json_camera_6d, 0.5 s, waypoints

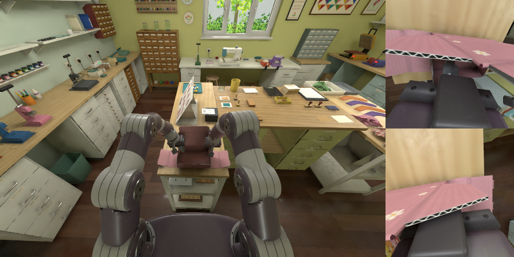R 123 129 866, 1 47 88, 100 2 -2, 0. L -65 134 830, 32 59 74, 95 -17 -28, 0. Base. Camera 769, 0 -72 -70
{"right": {"position": [0.123, 0.129, 0.866], "rotation": [0.028, -0.884, 0.467, 1.000, 0.020, -0.022], "gripper": 0.000}, "left": {"position": [-0.065, 0.134, 0.830], "rotation": [0.033, -0.788, 0.615, 0.945, -0.175, -0.275], "gripper": 0.000}, "base": [0.000, 0.000, 0.000]}

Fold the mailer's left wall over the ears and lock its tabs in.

{"right": {"position": [0.123, 0.132, 0.873], "rotation": [0.027, -0.885, 0.466, 1.000, 0.018, -0.023], "gripper": 0.000}, "left": {"position": [-0.210, 0.144, 0.845], "rotation": [0.033, -0.747, 0.664, 0.959, -0.163, -0.232], "gripper": 0.000}, "base": [0.000, 0.000, 0.000]}
